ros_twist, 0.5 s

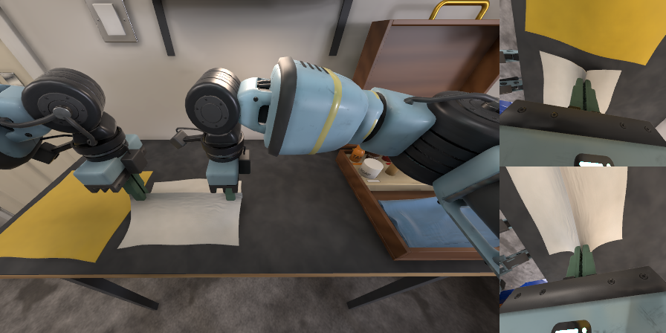R 460 42 60, 1 -1 -100, 100 0 1, 3. L 460 244 61, 0 -1 -100, 100 1 0, 3. Base. Head 0 43. Camera 229 0 360, 73 0 -68, 0 -100 0

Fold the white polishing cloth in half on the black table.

right_twist: {linear: {x: -0.060, y: 0.000, z: 0.084}, angular: {x: 0.00, y: 0.00, z: 0.00}}
right_gripper: {position: 0.002}
left_twist: {linear: {x: -0.059, y: -0.001, z: 0.084}, angular: {x: 0.00, y: 0.00, z: 0.00}}
left_gripper: {position: 0.002}
cmd_vel: {linear: {x: 0.000, y: 0.000}, angular: {z: 0.000}}
head: {pan: 0.00, tilt: 0.00}
